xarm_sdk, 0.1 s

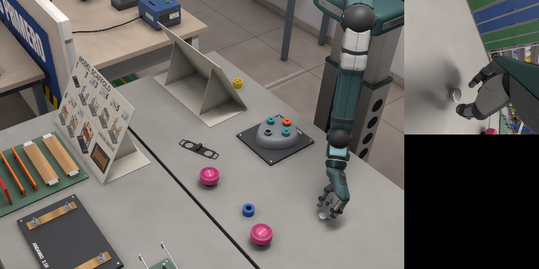R 512 438 42, 48 -10 -87, 21 98 0, 25, tips 15 19 124, 15 75 125, 6 43 75. Base. Camera 1430 1074 1269, -43 -62 -66, -82 57 0
arm.set_servo_cartesian([511.9, 437.9, 42.0, 179.9, 29.2, 168.0])
arm.set_gripper_position(222)
arm.move_thumb(15.2, 19.0, 124.4)
arm.move_index(15.3, 74.7, 125.4)
arm.move_middle(6.1, 43.4, 74.7)
base.move(0.0, 0.0, 0.0)

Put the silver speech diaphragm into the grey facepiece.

arm.set_servo_cartesian([511.9, 438.1, 30.8, 179.9, 29.2, 168.0])
arm.set_gripper_position(223)
arm.move_thumb(14.6, 19.1, 124.8)
arm.move_index(15.3, 74.9, 125.4)
arm.move_middle(6.1, 43.5, 74.8)
